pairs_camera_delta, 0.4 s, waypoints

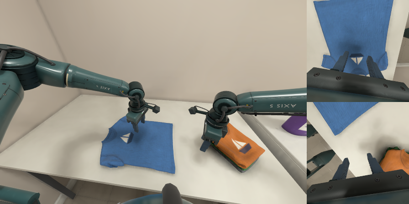R 216 174 438, -4 83 56, 45 -49 75, 52. L -70 120 523, -1 77 64, -44 57 -69, 52. Base. Head 8 35. Camera 1360, 0 -82 -57

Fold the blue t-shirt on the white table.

R: position x=+28 y=-14 z=+18 rotation rx=+0.4 ry=-14.6 rz=-12.7 | L: position x=-55 y=+15 z=-27 rotation rx=-4.5 ry=-14.8 rz=-12.3 grip=-3 | base forward=+0 left=+0 turn_left=+0.0
